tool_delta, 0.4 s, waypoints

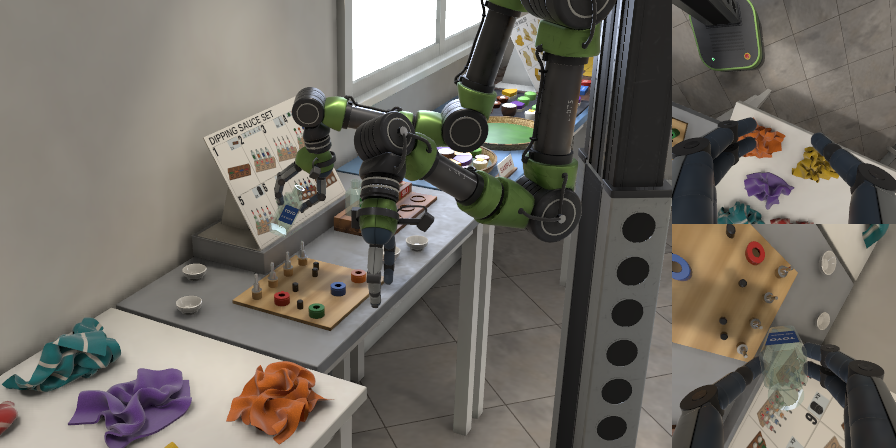R -112 774 1897, -48 88 0, -87 -47 -13, 38, tips 0 -28 145, 12 28 147, -12 27 147. L 59 656 1248, 0 100 0, -17 0 -99, 59, tips 0 38 145, 12 -38 146, -12 -38 146. Base. Camera 968, -1 40 92, 100 1 0

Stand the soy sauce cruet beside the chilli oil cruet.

R348430440525495446486t500519494i500484496m500483496 L500500500500500500501t500500500i500500500m500500500 B500500500
